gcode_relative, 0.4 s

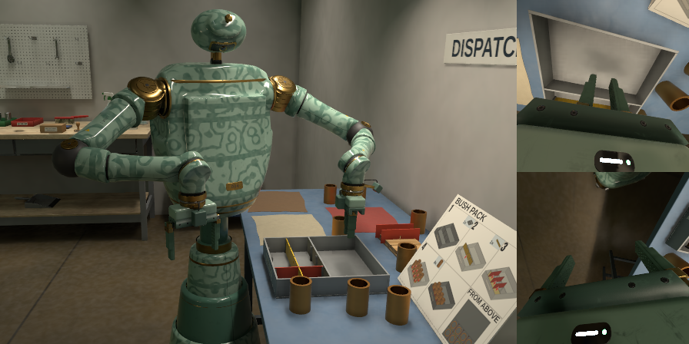R 352 -239 156, 0 0 -100, 0 100 0, 110. L 416 240 128, 0 -1 -100, 89 -45 0, 24. Base. Camera 1352 -695 634, -81 53 -24, 54 84 1

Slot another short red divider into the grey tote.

T2 G91 G1 X-13.3 Y74.9 Z0.7 A-0.1 B-0.1 C0.5 S24.4
